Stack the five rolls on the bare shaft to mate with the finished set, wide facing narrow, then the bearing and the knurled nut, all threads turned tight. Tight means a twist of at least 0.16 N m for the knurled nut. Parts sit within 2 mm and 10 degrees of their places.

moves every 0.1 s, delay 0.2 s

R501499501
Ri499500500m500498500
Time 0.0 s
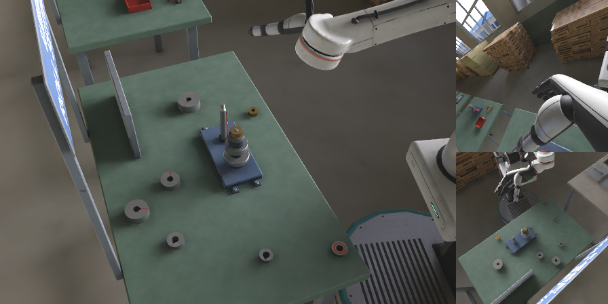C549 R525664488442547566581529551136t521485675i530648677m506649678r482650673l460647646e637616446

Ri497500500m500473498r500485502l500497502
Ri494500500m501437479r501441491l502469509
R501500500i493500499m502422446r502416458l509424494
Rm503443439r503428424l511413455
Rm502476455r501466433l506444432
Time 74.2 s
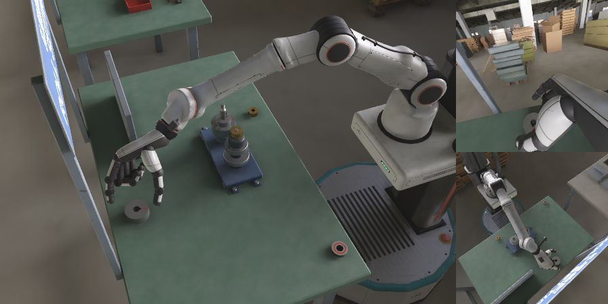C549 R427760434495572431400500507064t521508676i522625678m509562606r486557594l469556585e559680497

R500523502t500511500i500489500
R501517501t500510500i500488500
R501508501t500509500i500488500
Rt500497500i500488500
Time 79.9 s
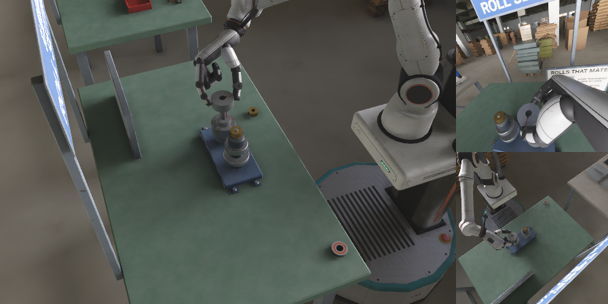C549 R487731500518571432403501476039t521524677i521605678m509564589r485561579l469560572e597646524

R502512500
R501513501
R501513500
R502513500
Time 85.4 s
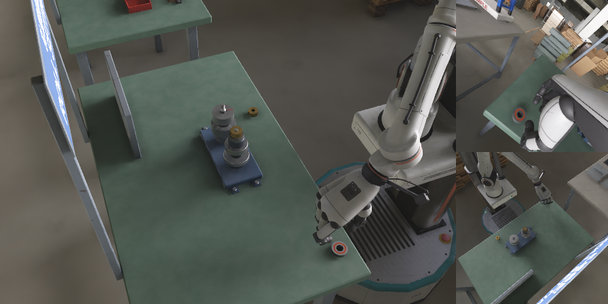C549 R562764405500600500410500456027t523532655i523601656m509562606r486557594l470556585e627638499

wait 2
R499500502
hold
R499500502
hold
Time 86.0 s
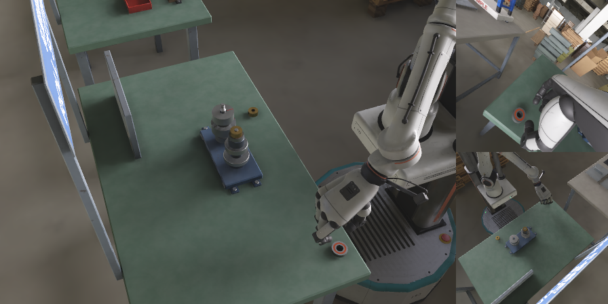C549 R562764406500600500410500456027t523532655i523601656m509562606r486557594l470556585e627638499

hold
R502507499
R503515496
R504523494
R503525494
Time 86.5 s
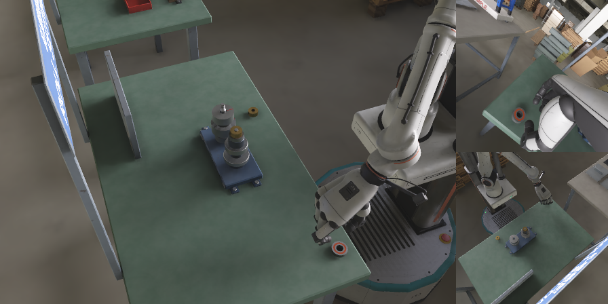C549 R562767405500600500410500456027t523532655i523601656m509562606r486557594l470556585e626638496

R502523497
R501516500
R501507501
hold
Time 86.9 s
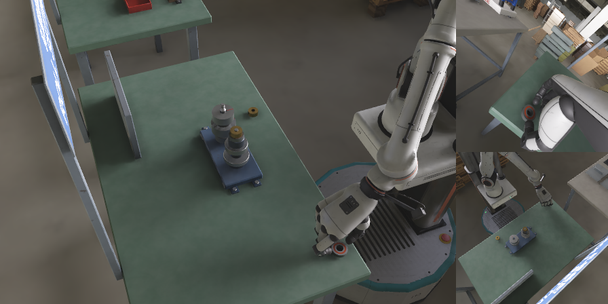C549 R563778403500600500410501456027t523532655i523600656m509562606r486557594l470556585e623640488

Rt501500500i500500501
hold
Rt501505500i500498501
Rt501510500i501493501
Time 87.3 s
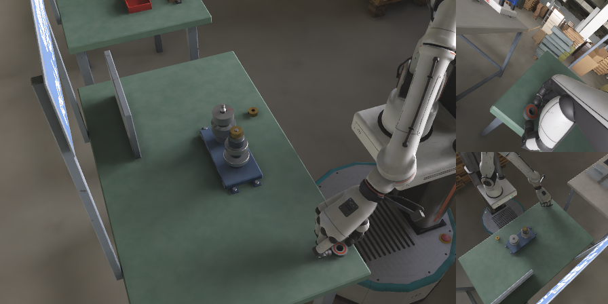C549 R563778403500600500410500456027t523532655i523600655m509562606r486557594l470556585e623640488

R500501501t501513500i501489501
Rt500511500i501489501
Rt500499499i500500499m500500499r500500499l500500499
Rt500501497i500498498m500500496r500501497l500500496
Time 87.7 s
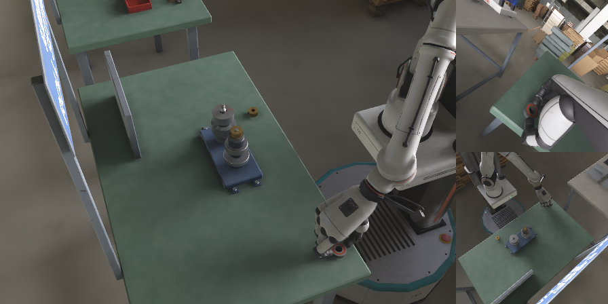C549 R563777403500600499410500456019t524539656i524596657m509562606r486557594l470556585e623640488

Rt501504496i501495497m500499495r500500496l501500496
Rm500500495r500500496l501501496
Rt501506499i501494499m500500495r500500496l501501496
Rm500500495r500500496
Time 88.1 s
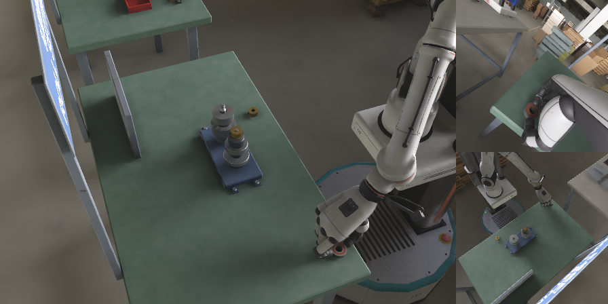C549 R563778403500600500410500456019t524538654i524596655m509561601r486557590l470556581e623640488

Rm500500496r500501496l501501497
Rm500500496r500501496l500501497
Rm500500496r499501496l500501497
R500499502m500500496r499501496l500501497
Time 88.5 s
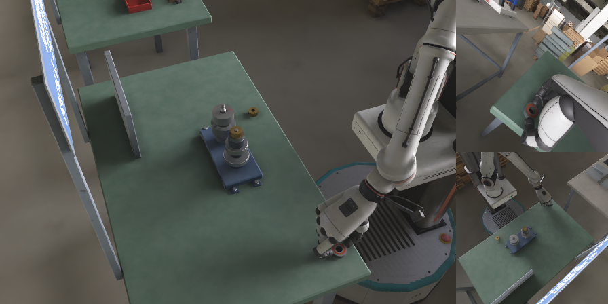C549 R563778403500600500410500456019t524538654i524596655m509562595r486558585l470557577e623640488

R499490503m500501496r499501497l500501497
R497480507r500501497
R488472516500499500500t500504499i500496499m500502498r500502498l500501498
R479470527t500502499i500498499l500501499
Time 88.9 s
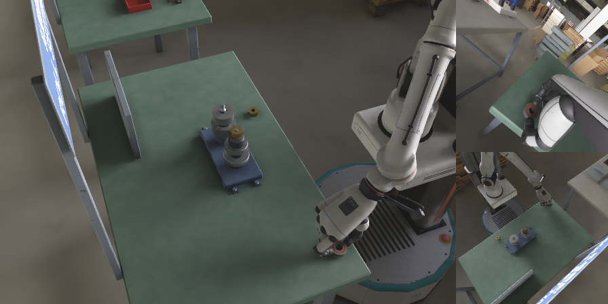C549 R562772405500600500410500456019t524538655i524596656m509563590r486559580l469559573e624639492

R472472535t500503499i500497499m500501501r499502500l500500501
R470475538500499500500t500504499i500496499
R470476539i501495499m500500501l501500500
R469475539501499500500t501506498i501494498m500500499r500501499
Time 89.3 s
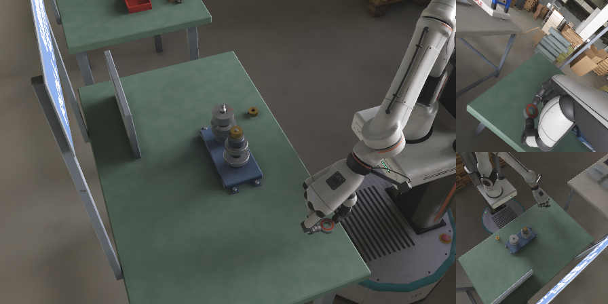C549 R550761419500600499411500455021t524538655i524596656m509564591r485560580l469559573e629637505

R470475539
R469475539t501507498i501494498
R470475539
R470476539501499501500
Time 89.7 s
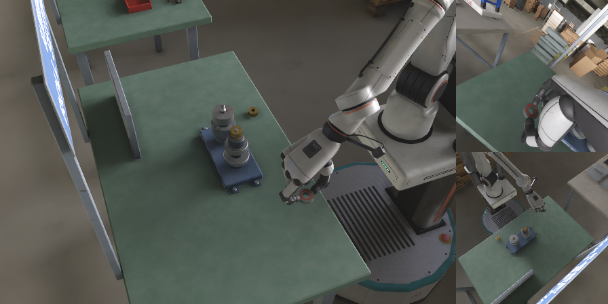C549 R538752434501600499411500454020t524538654i524596656m509564590r486561580l469559573e635637512

R470476539
R469476539501499500500
R470478539501499500500
R469479540
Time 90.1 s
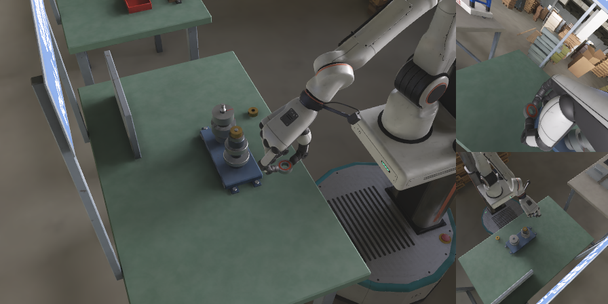C549 R525741451501600499412500453020t524538655i524596656m509564590r486561580l469559573e638637513

R468481541501499500500
R468484541
R468488541
R467490543501499501500
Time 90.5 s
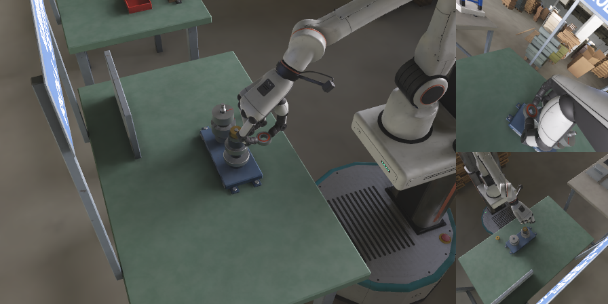C549 R510733470501600499412501452020t524538655i524596656m509564590r486561580l469559573e634637511

R467494543
R467497543
R468501541
R471504537501499501500
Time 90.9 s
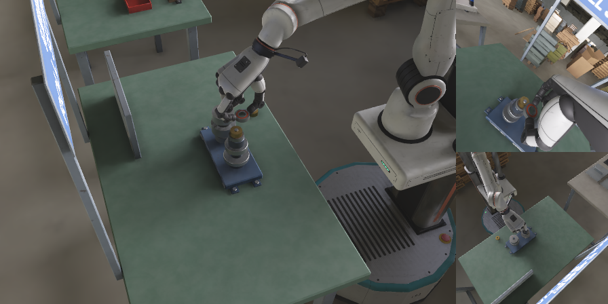C549 R496730489501600499413500451020t524538655i524596656m509564590r486561580l469559573e623637511

R478505528
R486503519
R494501509
hold
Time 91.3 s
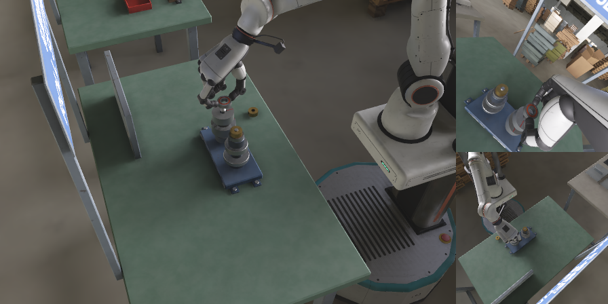C549 R487733500501600500414500450020t524538655i524596656m509564590r486561580l469559573e612639513

hold
hold
hold
hold
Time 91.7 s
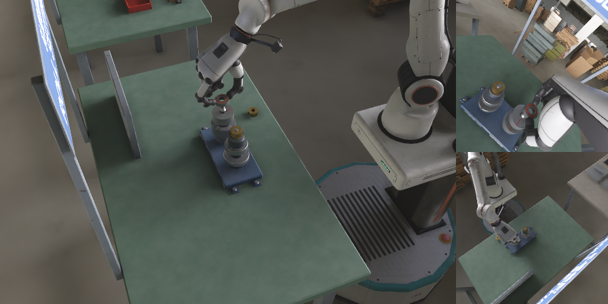C549 R487733500500600500413500450020t524538655i524596656m509564590r486561580l469559573e612639513

R502499499
R502499498
hold
hold
hold
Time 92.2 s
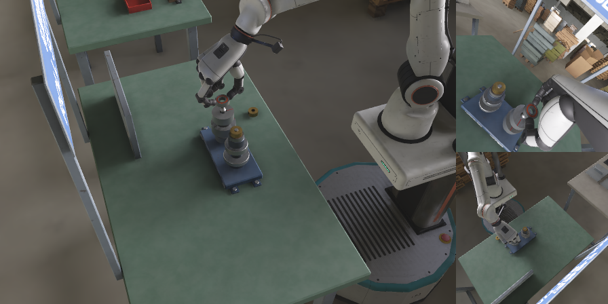C549 R487733500500600500413500450020t524538655i524596656m509564590r486561580l469559573e613639513

R502503500
R503508500
R502511499
R501511499i501493497
R501509500
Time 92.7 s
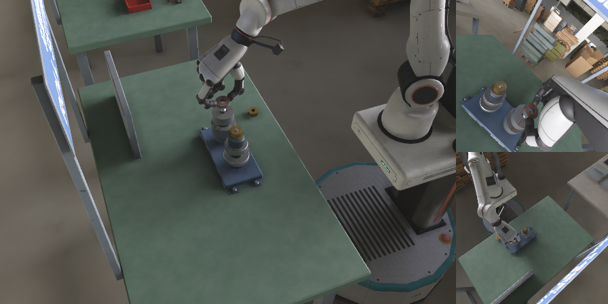C549 R488735500500600500413500450020t524538655i524596656m509564590r486561580l469559573e612640513

R501508501
R501506500
R501505500
R501502500
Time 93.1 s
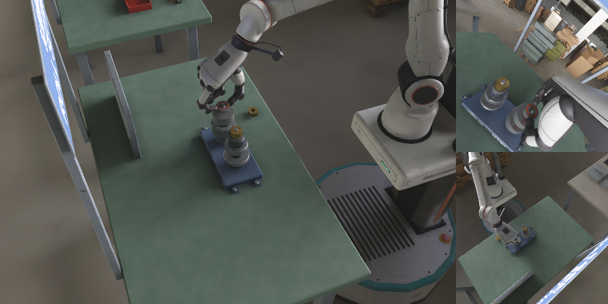C549 R488739500500600500413500450020t524538655i524595656m509564590r486561580l469559573e611640513

hold
R501500500
hold
Rt500505499i501495499
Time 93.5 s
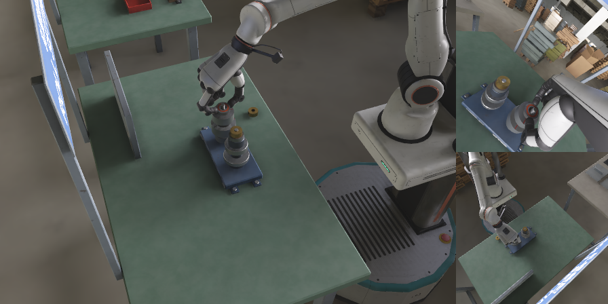C549 R488740500500600500413500450020t524538655i524595656m509564590r486561580l469559573e611640513

Rt500502500i500498500
R501499500t500499500i500501500
R501495501t500499500
R500491501t500498500i500502500
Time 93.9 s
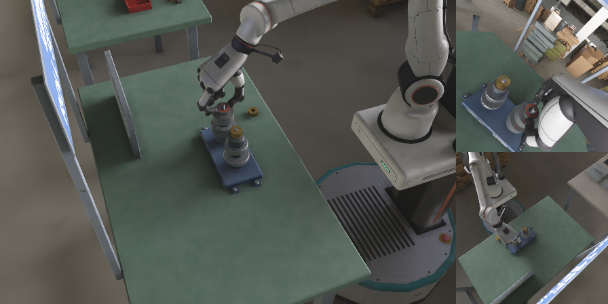C549 R488740500500600500413500450021t524538655i524596656m509564590r486561580l469559573e611640513

R499488500500500500500
R500490499500500499500t500498500i500501500m500499503r500499502l500499502
Ri500501500m500499508r500496505l501497504
Rm500499508r500497509l501496506
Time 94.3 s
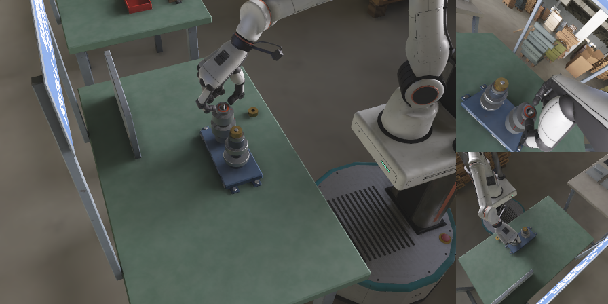C549 R487737499501600500413501450024t524536655i524598656m509564590r486561580l469559573e611640513

R501499500m500500509r500500506l501498507
Rm500499508r500500504
Rt501504500i500498501m500499507r500499506l501500506
Rt501510500i501492501
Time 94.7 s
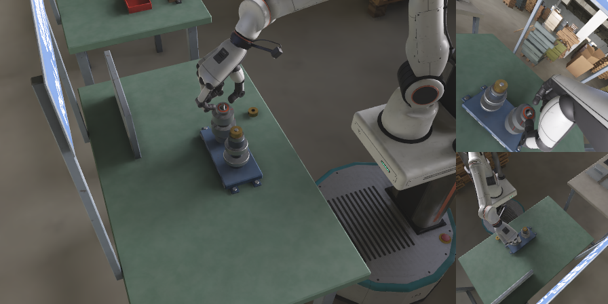C549 R487736499501600500413501450024t524535655i524599656m509562601r486558588l469556581e611640513

Rt501512499i501488500
Rt500502499i500497499
Rt501509496i502491495m500500497r500501497l500500497
Rt500497500i501497500m500500501r500500501l501500500
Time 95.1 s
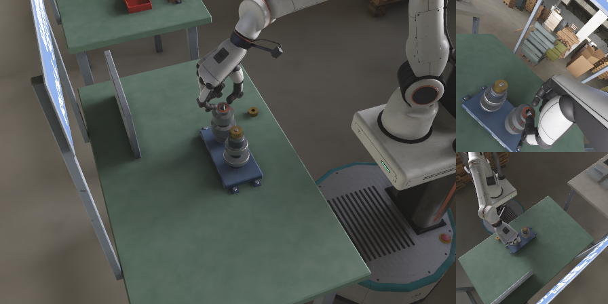C549 R487736499501600500413501450009t525545655i525590657m509561605r486557593l470556585e611640513

R501500500t500499501i500497501m500500501r500500501l500500501
R501504500t499499502l500500502
R501508500t501507498i501493497m500501499r500500499l500500499
R501512500t502518493i503484492m500500496r500500496l501500496
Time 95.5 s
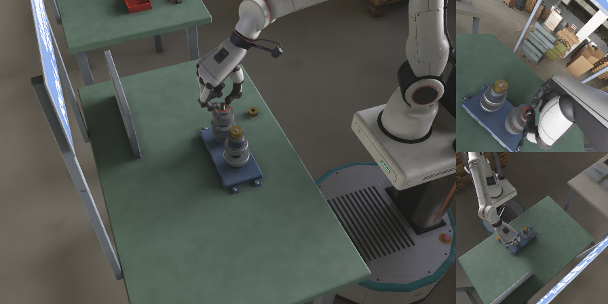C549 R487736499501600500413501450008t525544654i525587656m509561605r486557594l470555585e611640513

R501517501t500501500i500499500m500501500r499500500l501500500
R500521500t500502501i500500501m500500498r500501498l500501498
R501525500t500504501i500498501m500500495r500500496l501501496
R501525500m500500495r500500496l501501496
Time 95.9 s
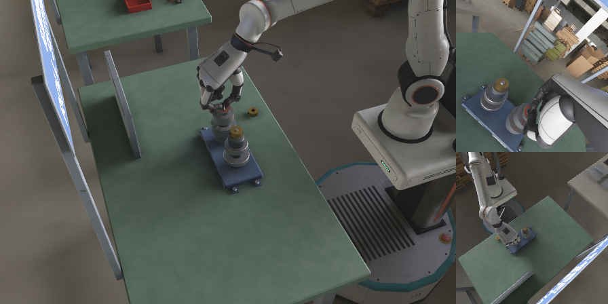C549 R487739499500600500413500450000t525551650i527579652m509562604r486557592l470556583e610640513

Rt501503502i500499502m500500495r500500496l501501496
R502521500t501502502i499501503m500500496r500501496l500501497
R502522500t501501503i499502504m500500496l500501497
Rt501500503i499503504m500500496r500501496l500501497
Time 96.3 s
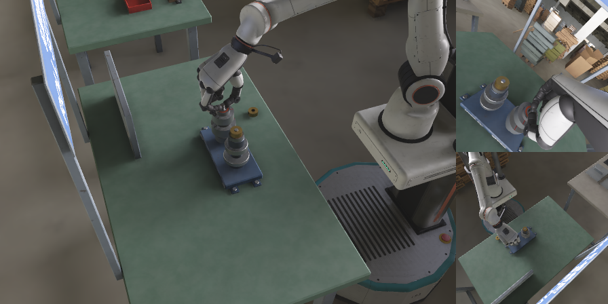C549 R487740499499600499413499450000t524551650i527579651m509562598r486557587l470557579e610640513

Ri499504504m500500496r500501496l500501497
Rt501499504m500501497
Rm500501499r499502499
R499499500500500499500t500499503i499503504
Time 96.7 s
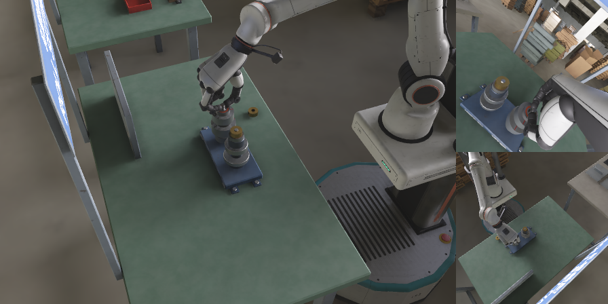C549 R487741499499600499413499450000t524551650i527579651m509562592r486558582l469558575e610640513

R501492501501500498500t500500501i500501501m500500501r500500501l500500501
R504487505t500500498i501499498m500499500
R512490516501499500500t500500498i501499497m500499500
R518499529t500498499i500500498
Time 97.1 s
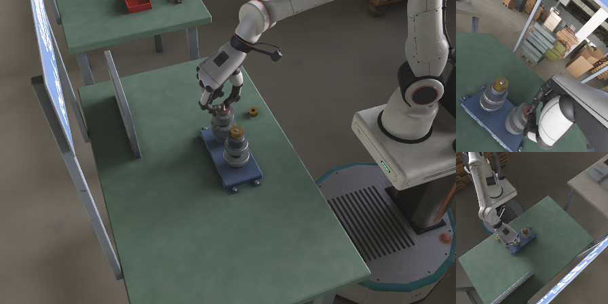C549 R487739500501600500413501450001t524550652i526581653m509563592r486559582l469559574e611640513

R523515537t500497500i500495497
R526524538500499500500t500493500i500500498m500500502r500499501l501499501
R522526535500499500500t499489503i498511502m500499507r500499503l501497504
R520529534500499499500t499490504i498512504m500500509l500499504
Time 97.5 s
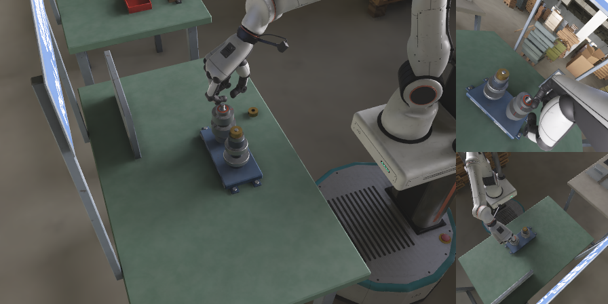C549 R495741512500600500414500449003t524548650i526583651m509562592r486559582l469559575e616639515

R519531532t499493504i498509504m500500509r500499508l500499503
R519532531501499499500t500496502i499505503m499501506l501500502
R518530528m499500504r500500506l501500502
R515527525501499500500r500500503l501500502
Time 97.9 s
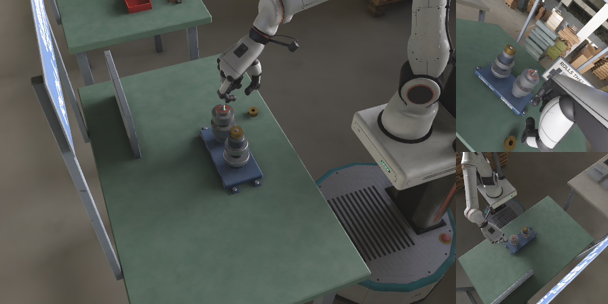C549 R504755528500600500415500448020t523537654i524596656m509562603r486557590l469556579e614639518

R511520518l500500502
R508513511m500500501r499500502l500500502
R504506505l500500503
hold
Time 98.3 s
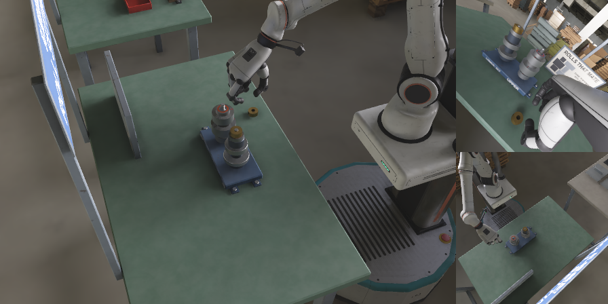C549 R509764535500600500415500447022t523535655i524597656m508562605r486557593l470556581e611640522

hold
Rl501499501
R501500499
R503506497
